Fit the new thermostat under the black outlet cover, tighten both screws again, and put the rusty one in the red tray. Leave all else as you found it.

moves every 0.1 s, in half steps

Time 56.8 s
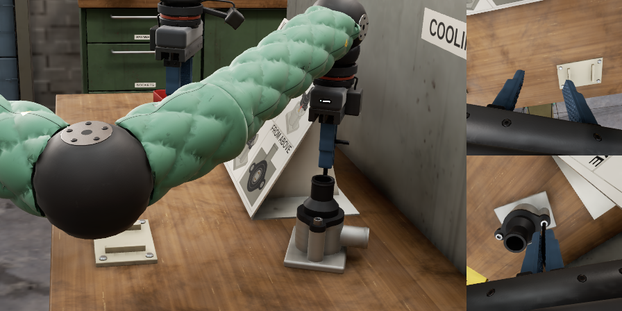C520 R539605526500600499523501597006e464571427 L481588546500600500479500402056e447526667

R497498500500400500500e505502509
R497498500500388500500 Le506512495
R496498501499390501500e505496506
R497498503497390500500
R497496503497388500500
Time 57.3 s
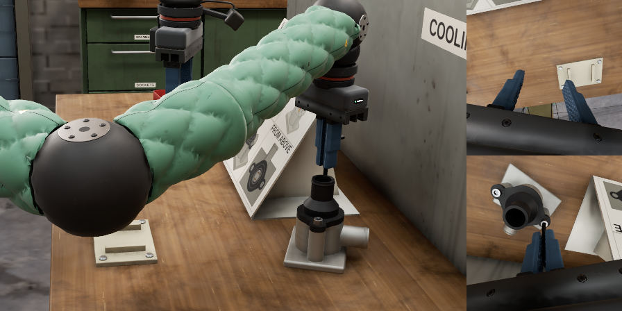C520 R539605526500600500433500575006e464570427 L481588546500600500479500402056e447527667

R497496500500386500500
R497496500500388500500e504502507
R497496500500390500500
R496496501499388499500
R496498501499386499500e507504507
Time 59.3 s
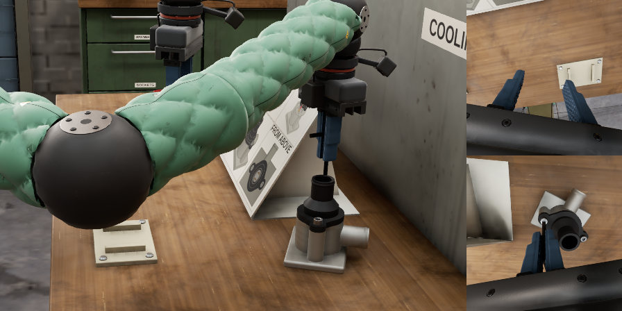C520 R539602526500600500538500407006e464568427 L481588546500600500479500402056e447526667

R499492501500612500500
R500488503500612500500
R497496500499608499500e507506510
R496496501499610499500
R496496501500610500500e505500506
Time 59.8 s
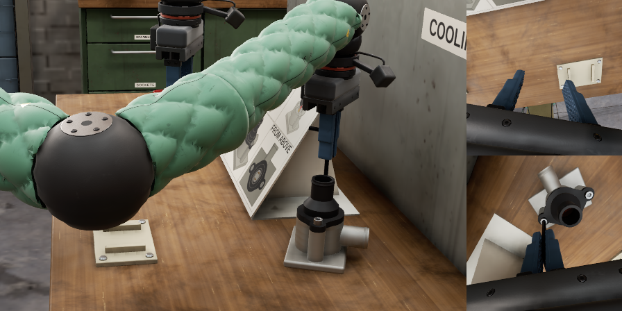C520 R539601526500600499442500418006e464569427 L481588546500600500479500402056e447525667

R497498503500612500500
R499494501500610500500
R497492503500612500500e507506510
R496498501500610500500e505502506
R497498503499608499500 Le505508493
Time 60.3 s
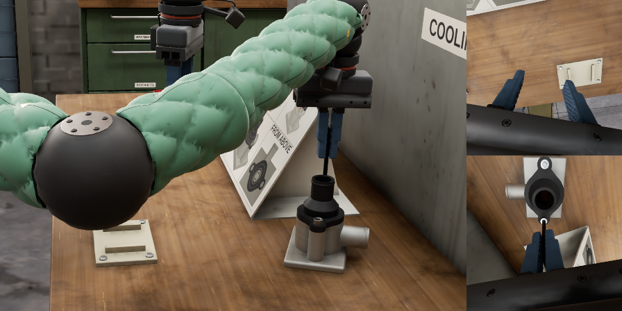C520 R539601526500600500400500506006e464568427 L481588546500600500479500402056e447526667

R499498501499612499500
R500490503501610499500
R497500500500610500500
R497496500500612500500
R497496503500612500500
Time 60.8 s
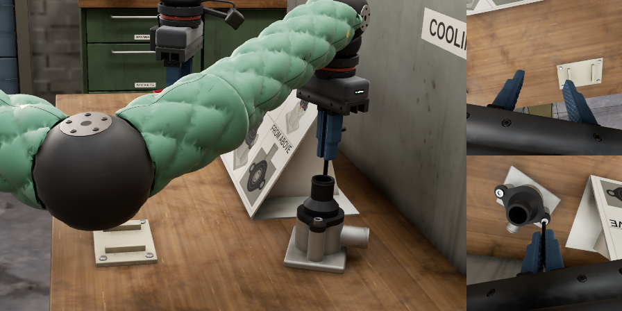C520 R539601526500600500452500588006e464569427 L481588546500600500479500402056e447526667

R497496503500610500500e507506510
R497496503500606500500
R497494500501590499500
R496500501500566500500e505504506
R497496500500538500500
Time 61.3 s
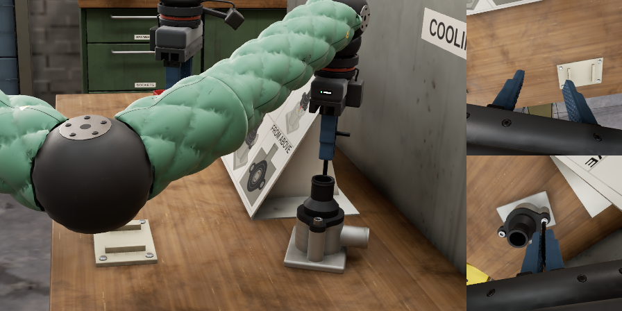C520 R539601526500600500534500594006e464569427 L481588546500600500479500402056e447526667

R499494501
hold
hold
hold
hold
R497502503
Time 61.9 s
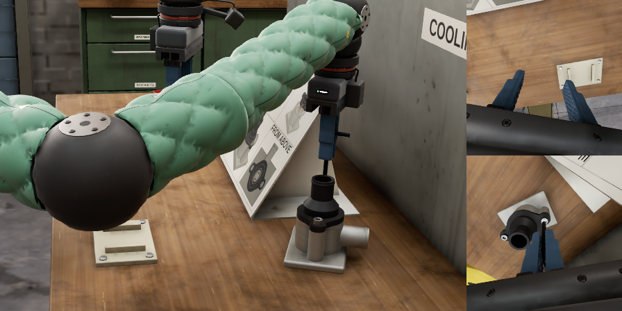C520 R539601526500600500539500592006e464569427 L481588546500600500479500402056e447526667

R497508503
R497512503
R499512501
R497508500
hold
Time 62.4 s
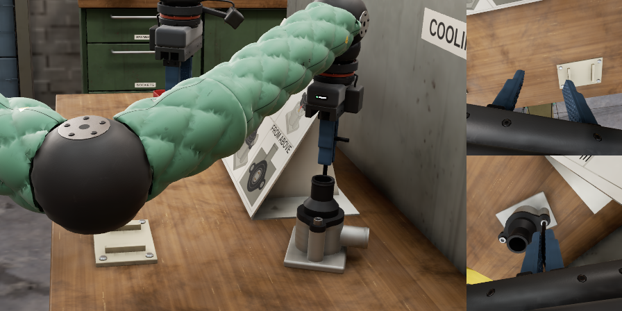C520 R539603526500600500539499592006e464570427 L481588546500600500479500402056e447526667

hold
hold
R499500501
R499496501
R499494501499500499500
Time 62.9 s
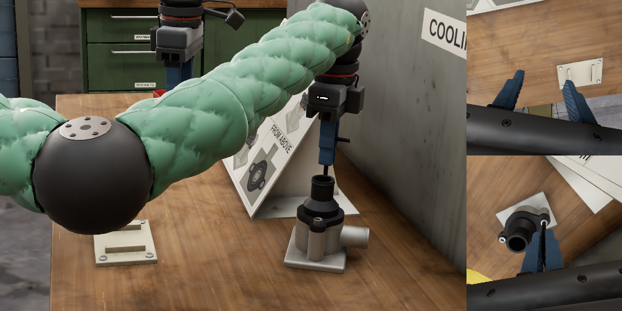C520 R540603526500600500539500592006e464570427 L482589546500600500479500402056e447526667

R496494501
R496500501
R496506501
hold
R499500501
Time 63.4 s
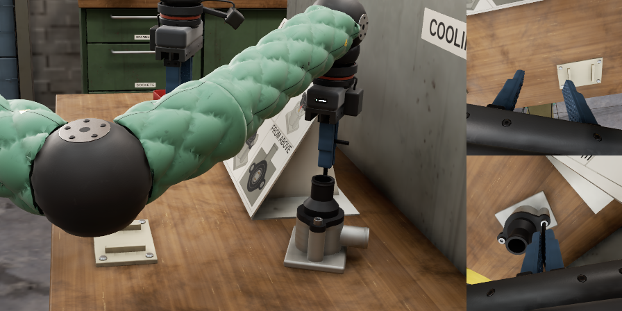C520 R539604526500600500539500592006e464570427 L481588546500600500479500402056e447526667

hold
hold
R499498501500478500500
R499498501500450500500
R499498501500422500500e507504510
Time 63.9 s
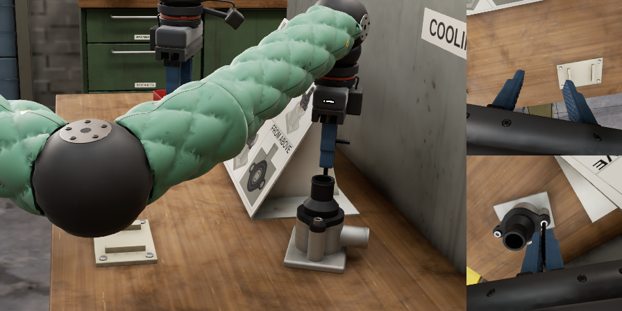C520 R540604526500600500516500599006e464571427 L481588546500600500479500402056e447526667

R497498503499402499500
R496498501499392499500
R496498501500388500500e507502507
R497498500499388501500
R497498500499388501500
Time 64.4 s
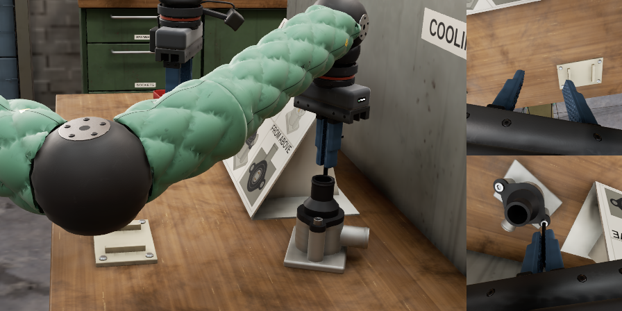C520 R540604526500600500426500567006e464570427 L481588546500600500479500402056e447527667

R497498500499390501500e507504510
R496498501499390499500
R496498501499388499500e505502509
R496498501500386500500 Le504514496
R497498500499388501500e505498506
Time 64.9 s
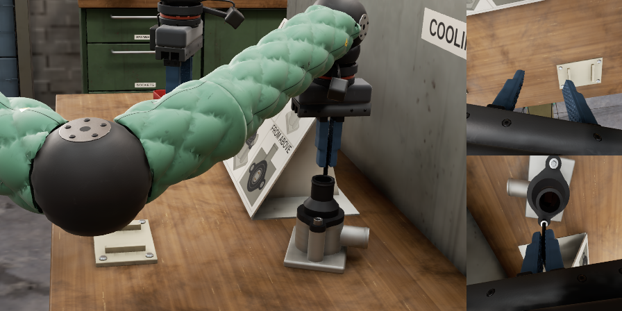C520 R539604526500600500404500474006e464570427 L481589546500600500479500402056e447525667

R497498500497390500500
R497498500497388500500
R497498500500388500500
R497498500500388500500e504502507
R497498500500390500500
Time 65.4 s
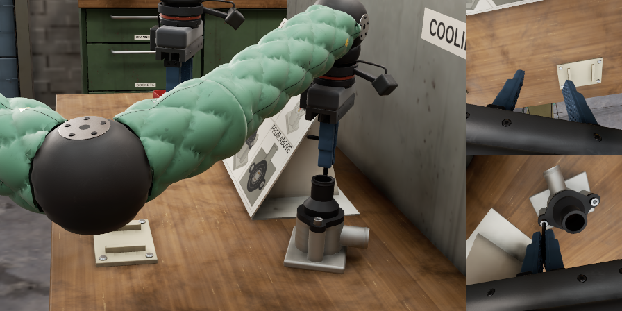C520 R539604526500600500472500404006e464570427 L482588546500600500479500402056e447526667

R497498500499396499500
R497498500499418499500
R499496501499442501500e507500510 Le505510493
R499488501499472501500
R497480503
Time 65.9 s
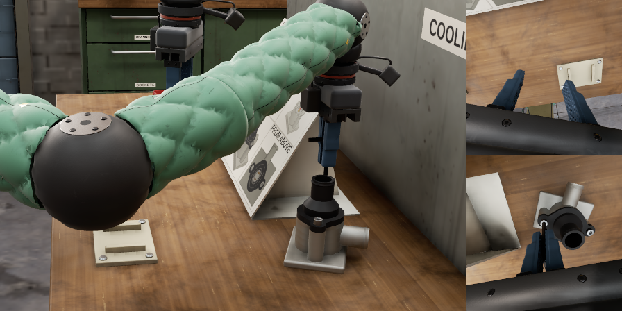C520 R540603526500600500526500403006e464569427 L482588546500600500479500402056e447525667

R497478503
R496482501
hold
hold
hold
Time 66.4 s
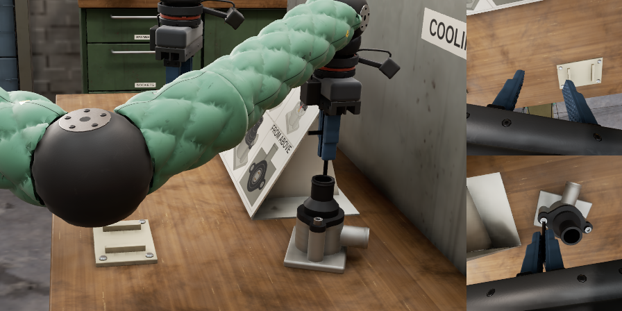C520 R539601526500600500525500403006e464568427 L481588546500600500479500402056e447525667

R499480501500540500500
R499464501501580499500
R497454503501602499500e511488512
R496456501500608500500e509484513
R496458498500608500500e509486513
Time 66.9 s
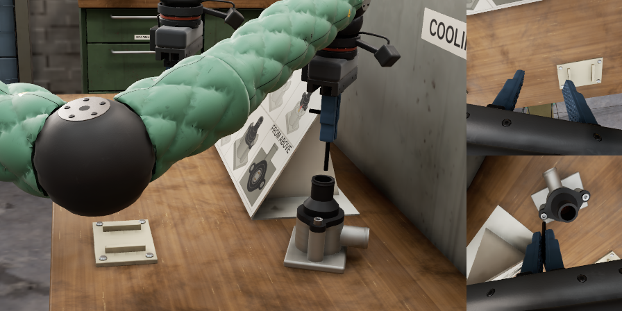C520 R539593525500600500451500413006e464565427 L481588546500600500479500402056e447526667

R496464493500610500500e505494506
R494472484500612500500e500496500 Le506514495
R493482477500610500500e496496496
R490488468500612500500e491504487 Le505518493
R490490466500608500500e489506485
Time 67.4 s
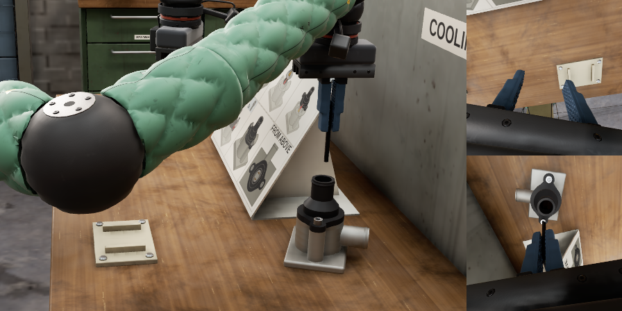C520 R538588519500600500400500494006e462563424 L482588546500600500479500402056e447527667

R488494463500610500500e487500482
R488500460500612500500e483508478
R489494461500610500500e482504481
R490496463500608500500e485504481
R490498463500610500500e487504485
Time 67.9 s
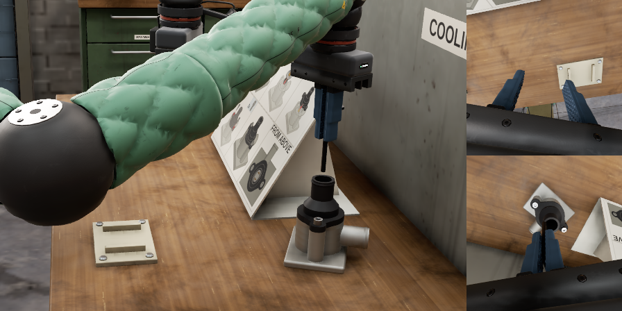C520 R536588509500600500441500581006e456563417 L481588546500600500479500402056e447527667

R490500466500612500500e487502482
R490512471500610500500e488512487
R494514481500610500500e493506493
R493530490500612500500
R497530497501608499500
